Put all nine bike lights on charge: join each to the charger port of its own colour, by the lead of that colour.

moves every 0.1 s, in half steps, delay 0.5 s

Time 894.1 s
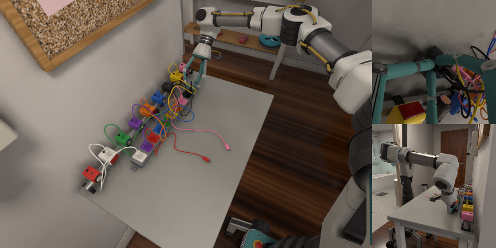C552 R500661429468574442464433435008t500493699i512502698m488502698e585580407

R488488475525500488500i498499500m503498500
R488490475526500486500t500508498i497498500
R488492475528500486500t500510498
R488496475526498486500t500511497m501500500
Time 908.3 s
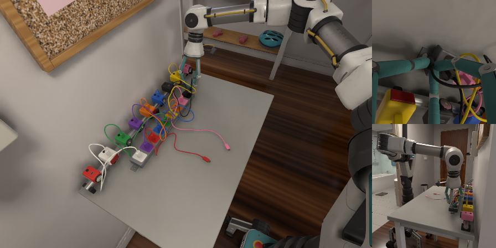C552 R499658429489595472454470416001t500487697i503502695m496502695e588569407

R503496495
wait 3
R502494498
R502490498t500528488i474484485m527485485
R502484500t500526490i476485487m525486487
R502480500t500525490i477486487m523486487
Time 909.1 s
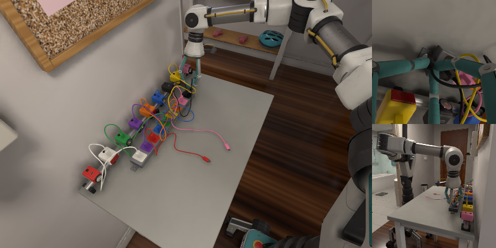C552 R499658429489595472454470416001t500487697i503502695m496502695e588569407

R502478500t500525491i478487488m523487488
R504476499t500524491i478487489m522487489
R502480500i479487489e490492499
R502484498t500523491m521487489
hold
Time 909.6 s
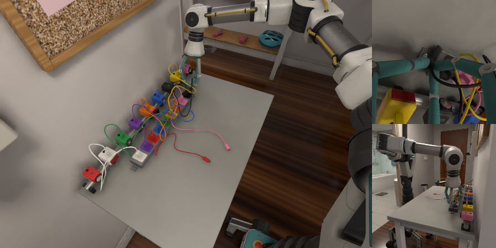C552 R499657429489595472454470416002t500487697i503502695m496503695e589569407

Ri480487489
hold
R502496498t500522491
hold
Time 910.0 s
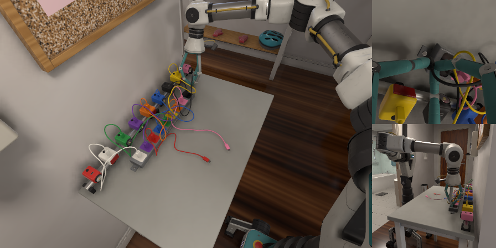C552 R500654430489595472454470417002t500487698i503503696m496503696e589568407

hold
R502484498500502500500t500526489i475485486m525485486
R502470500500506500500t500527488i474484485m526484485
R504456501502514500500t500528488i473483485m527484485
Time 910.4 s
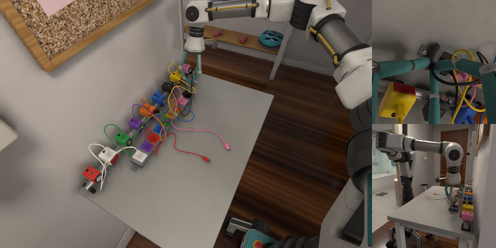C552 R500653430489595472454470416002t500487698i503503695m496503696e589567407

R504452499502524500500
R502454498502534500500
R499458496502540498500
R499462496502544498500e522486499
R497464494502544498500
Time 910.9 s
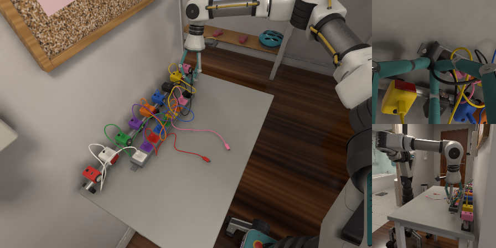C552 R500650430488595472452470417002t500487698i503503695m496503696e589566407

R495464493502546500500
R494466489502546500500
R492466489502546500500
R490466487502544498500
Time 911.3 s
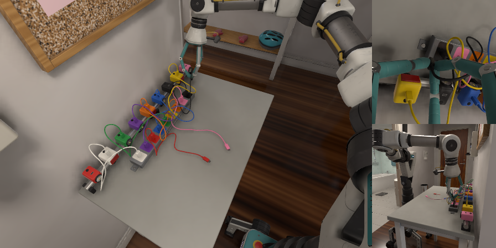C552 R500643431484596476437471428002t500488698i503503695m496503696e594564407

R488468488502544498500
R486470486502546498500e500486498
R484472484502546498500e501482496
R481474483502546498500
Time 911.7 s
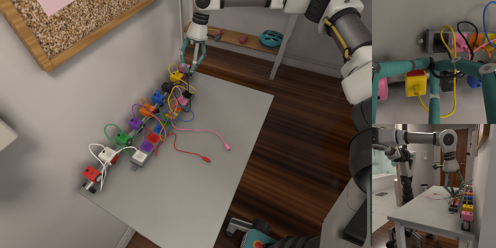C552 R498638430479596483419473448002t500488698i503503695m496503696e599562407

R479476481502544498500
R477480479502546498500
R475484479502546498500
R473490480502546498500
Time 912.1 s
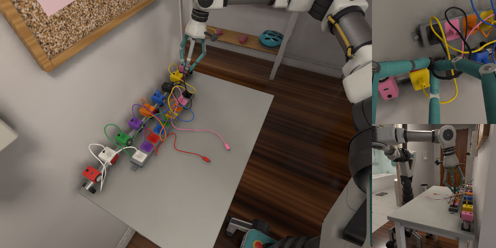C552 R496633429476597490408474471002t500488698i503503695m496503696e601561406

R473496480502544498500
R473502482502546498500
R473510482500546498500e469490496
R476516485500546498500e463486495
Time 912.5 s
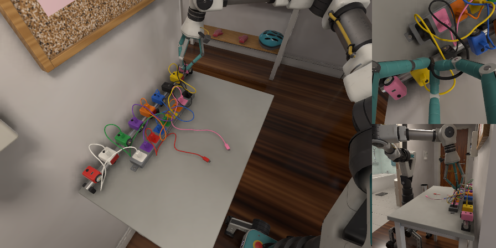C552 R492629426476597498403476500002t500488698i503503695m496503696e599557406

R476526489500540498500e461490496
R479534493500536498500e463500497
R481542497500524500500
R488542500
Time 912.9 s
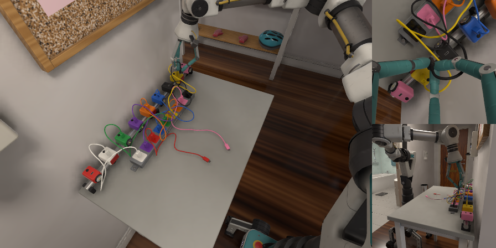C552 R488629424478597505405477522002t500488698i503503695m496503696e595556405

R494530501
hold
hold
hold
